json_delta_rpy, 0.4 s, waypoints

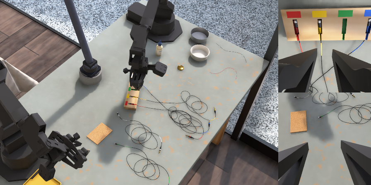R 297 -378 173, 10 66 -75, 99 -14 2, 40. L 237 33 77, 9 2 -100, -39 92 -2, 19. Camera 821 -881 1338, -34 54 -77, 81 59 5

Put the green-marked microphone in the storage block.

{"right": {"position": {"x": -17.4, "y": 22.5, "z": -33.6}, "rotation": {"roll": -17.1, "pitch": -3.7, "yaw": 22.5}}, "left": {"position": {"x": 31.7, "y": 54.3, "z": 56.0}, "rotation": {"roll": 2.8, "pitch": -7.3, "yaw": -8.6}, "grip": 0.84}}
